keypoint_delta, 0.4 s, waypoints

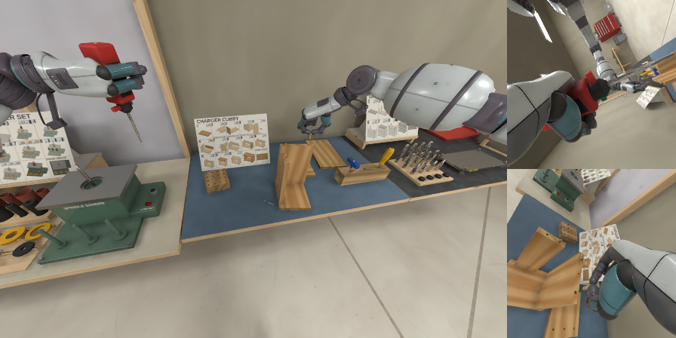R 241 356 643, 6 96 27, -96 -1 27, 0, tips 24 46 134, 28 67 136, 9 56 78. L -261 92 456, 56 2 83, -82 11 56, 0, tips 13 -57 141, 27 -38 131, 8 -44 97. Base. Head -11 41. Camera 1444, 0 65 76, 100 0 0

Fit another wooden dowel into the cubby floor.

R502512501500500501500500501t501504498i501496497m500500500 L499499501500502500500502500t504482492i499503497m500505495 B500500500
